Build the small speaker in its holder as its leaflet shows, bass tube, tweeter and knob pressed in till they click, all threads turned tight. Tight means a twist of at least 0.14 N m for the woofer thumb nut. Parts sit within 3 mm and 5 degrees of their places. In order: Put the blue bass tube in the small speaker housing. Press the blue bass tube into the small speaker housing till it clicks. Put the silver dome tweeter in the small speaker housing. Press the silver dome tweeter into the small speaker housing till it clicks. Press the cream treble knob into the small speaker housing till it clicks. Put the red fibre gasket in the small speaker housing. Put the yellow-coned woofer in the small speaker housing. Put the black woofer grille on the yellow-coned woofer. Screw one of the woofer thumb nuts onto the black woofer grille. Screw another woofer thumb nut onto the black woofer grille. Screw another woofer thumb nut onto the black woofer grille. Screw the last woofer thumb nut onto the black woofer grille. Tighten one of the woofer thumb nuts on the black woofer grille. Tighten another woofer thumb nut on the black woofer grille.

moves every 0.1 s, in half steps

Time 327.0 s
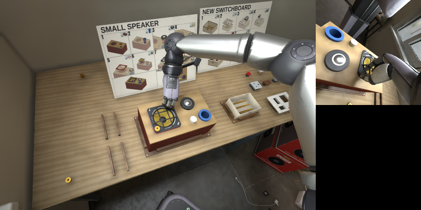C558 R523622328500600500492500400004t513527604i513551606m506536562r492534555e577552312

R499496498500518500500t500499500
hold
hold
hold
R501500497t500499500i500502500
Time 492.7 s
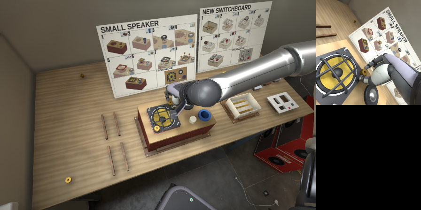C558 R523622329500600500452500588013t512521604i514556606m506537554r492535548e605552322

Rt500499500i499503499m500500505r500499504
Rm500500505r500499505
Ri499500500m500500504r500499504
Rm500499504r500499504
Rr500500502
hold
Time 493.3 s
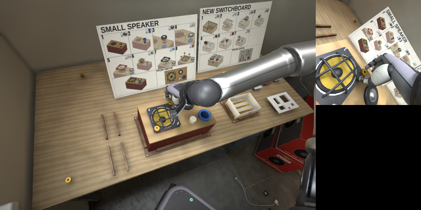C558 R523622329500600500452500588014t512521604i513558606m506536562r492534555e605552322

hold
R497498497
R496498495
hold
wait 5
Rt500504500i500494500
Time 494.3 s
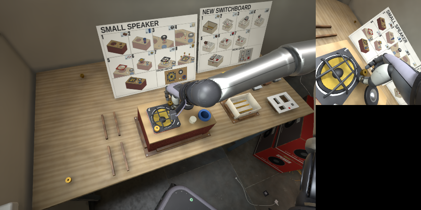C558 R523622328500600500452500588014t512521604i513558606m506536562r492534555e604552322

hold
Rt500504500i500494499
Rt500504500i500493499
Ri500498500
Rt501507498i501492498
Rt503524490i505476488m500500498r500500498
Rt505538478i508463475m500500497
Rt506540474i510461471r500500497
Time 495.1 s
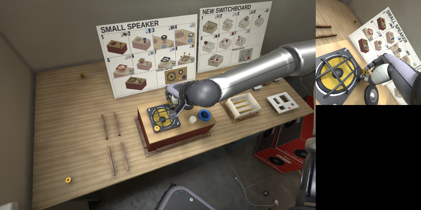C558 R523622329500600500452500588004t513527604i513550605m506536561r492534554e604552322

Rt507541474i510461471m500500497
Rm500500497r500500498
Rt506540474r500500498
Rm500500497r500500498
hold
Ri510460470m500500497r500500498
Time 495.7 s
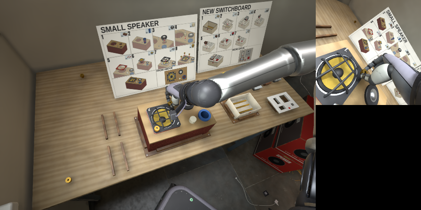C558 R523622328500600500452500588003t513528604i513551605m506536555r492534550e604552322

R499498498498508501500
R499498498498516501500
R497498499498522501500m500501499r500501499
R497498499500522500500
R499498498500516500500
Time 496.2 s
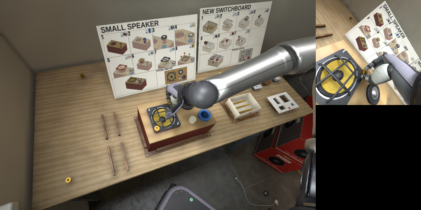C558 R523622328500600500462500593003t510528603i513551605m506537553r492535548e601550322

Rr500501499
hold
hold
hold
R500498500500508500500
R502498499500516500500
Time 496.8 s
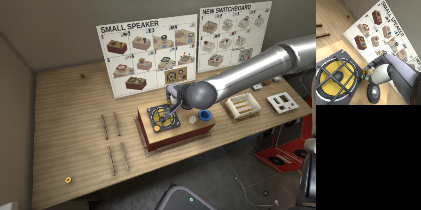C558 R523622328500600500467500594003t510528603i513551605m506537553r492536547e600549322

R502498499500522500500t510539474
R502498499500522500500
R501498497500516500500
hold
hold
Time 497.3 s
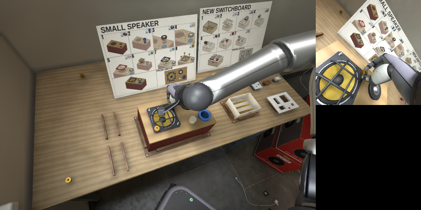C558 R523622328499600500477500597003t509528603i514551605m506537553r492536547e596547322

hold
Rt512539474i509460471
hold
R502498499499506498500
R504498499499512498500
R504498499499520498500t513539474
R504498499500524500500
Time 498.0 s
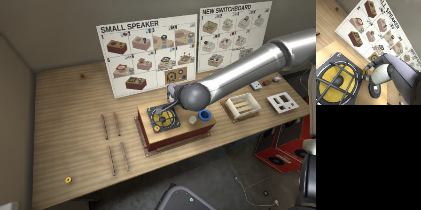C558 R523622328500600499484501599003t509528603i514551605m506537553r492536547e594546322

R504498499500520500500
hold
hold
Rt514540473i509461471
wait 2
R506498498500510500500t515540473i509461472
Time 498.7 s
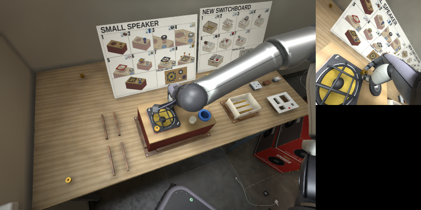C558 R523622328500600499491500600003t508528603i514550605m506537553r492536547e592545322

R508498497500518500500
R508498497499524498500
R506498498499524498500
Rt516540473i510461472
Rt508538474i510461471
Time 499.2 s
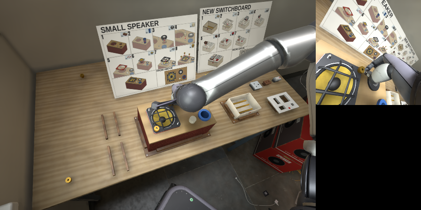C558 R526622329500600499505501600000t512542598i515542602m506537553r492536547e590544322

R485498495500504500500t506525482i508468475
R485496493
R486496490501500502500t509520486i507471477r500501499
Rt508516490i505476483
Rt507512494i504480487
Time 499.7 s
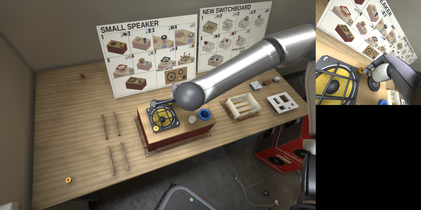C558 R526622330500600500507500600000t508547596i515537601m506538553r492536547e589544322

Rt507509495i504482488
R494500496500500500500t507508496i504482489m500500499
R495500498
Rt507509494
Rt506510493i505480488
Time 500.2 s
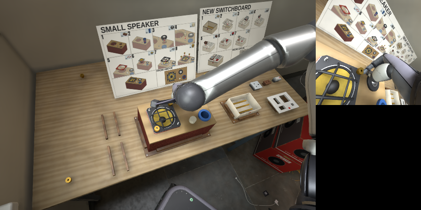C558 R526622330501600500508500600000t508546597i515538602m506538553r492537546e589544322

hold
R497500497500500500500t503485506i500510505m500499504r500498504
Ri500513505m500498510r500497509
R497500497t503487505i500513504
Ri501505501m499500505
Rt503496501i500499500
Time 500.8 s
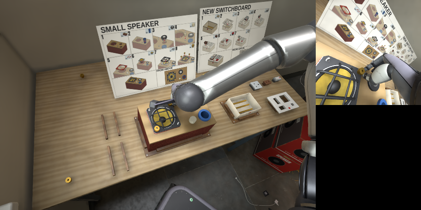C558 R526622330501600500508500600000t509532602i515549607m505536562r492534555e589544322

Rt504497502
Rt504498502
Rt504499502i499500500
Rt505500501i499500499
Rt505500501i499500499
Rt505500501i499501499
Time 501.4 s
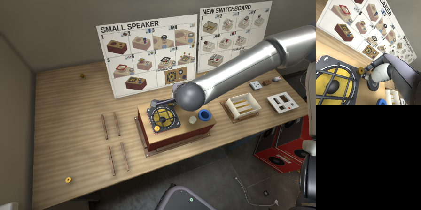C558 R526622330501600500508500600000t512530605i514545606m505537562r492534555e590544322

Ri499502499
Rt505502501i499502500
Rt505493501i499511500
Rt505487500i498517500
Rt505485499i499513499
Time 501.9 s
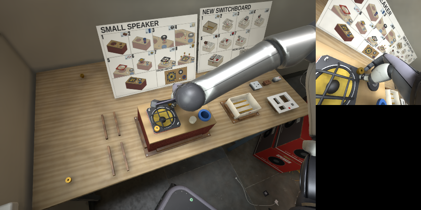C558 R526622330501600500508500600011t515522606i513554606m505537562r492534555e590544322

Rt503489498
Rt499497499
Rt497501500
Rt496502500
Rt497502500
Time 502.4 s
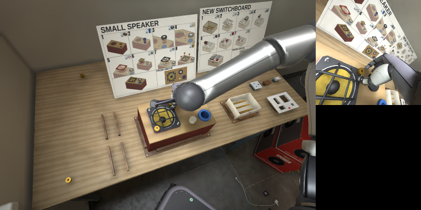C558 R526622330501600500508500600016t514519604i513559605m505537562r492534555e590544322

hold
hold
R493496492500498500500
R486494486501496502500
R482494485
R481496488
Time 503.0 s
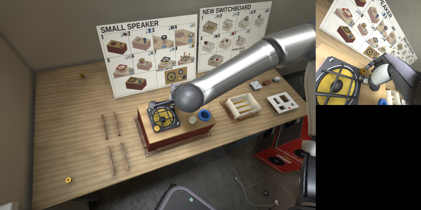C558 R524621328500600500506500600013t513522604i513559605m505537562r492534555e588543322

R483498494
R486500497
hold
hold
hold
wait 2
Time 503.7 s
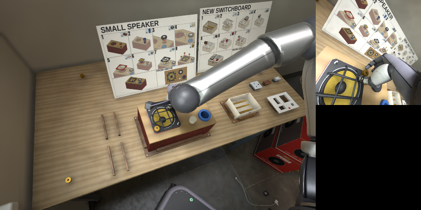C558 R522621328500600500506500600014t513521604i513559605m505537562r492534555e585543322

R499498498500460500500
R499498498500422500500
R501498497500392500500e617550500
R501498497501382502500
R501500496501380502500
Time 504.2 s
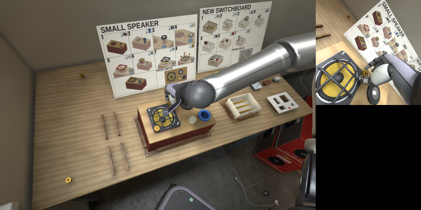C558 R522621328500600499457501590014t513521604i513559605m505537562r492534555e601549322

R499500496503378501500
R495498498503380501500
R495498498501380502500
R495500498501382502500e527556492
R496500499501382502500
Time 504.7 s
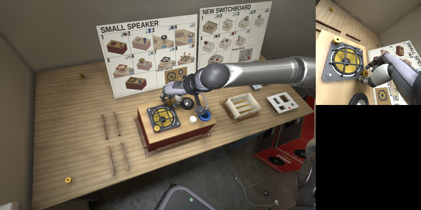C558 R522622328502600499404502528015t513520604i513559605m505537562r492534555e618567318

R496498501501382504500e473468512
R496496501501384504500
R495496498499410504500
R494496496499444504500
R495496493m500500501
